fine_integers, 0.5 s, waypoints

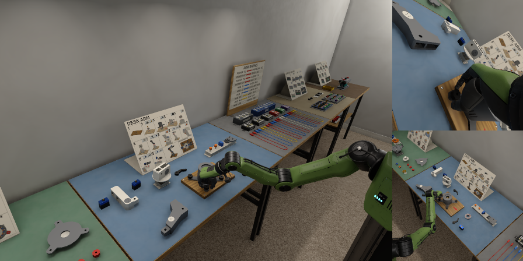R 624 -440 43, -11 -18 -98, 86 -50 0, 17, tips 11 24 125, 19 68 126, 6 45 70, -10 41 63. Base. Camera 962 414 826, -26 -85 -46, -96 26 6
62409,-44032,4298,26234,15086,-2803,1729,1140,2388,12460,1867,6773,12616,616,4462,7034,-986,4109,6277,0,0,0

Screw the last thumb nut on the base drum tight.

62399,-44054,4287,26234,15079,-2805,0,728,4228,12330,2476,4981,12275,613,4455,6991,-984,4108,6287,3,0,3
